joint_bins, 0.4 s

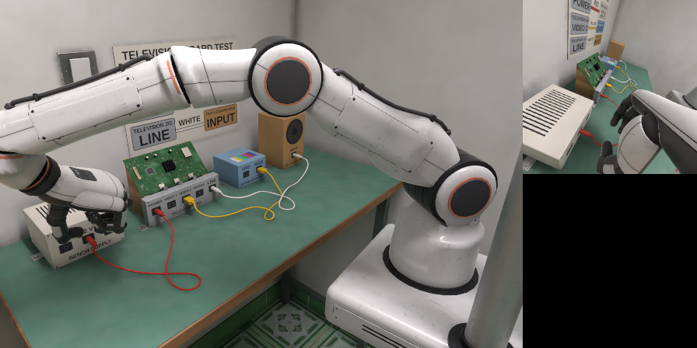R joints -48 51 56 -73 120 113, 605 381 96, 27 -3 -96, -14 -99 0, 20, tips 24 37 155, 24 96 156, 9 62 105, -14 57 94, -31 55 84. Torso joints 464. Base. Camera -51 656 508, 57 -71 -41, -78 -63 0

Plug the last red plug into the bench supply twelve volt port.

116 99 152 123 143 126 42 128 128 128 128 128 128 128 128 128 128 128 128 128 128 128 128 128 128 128
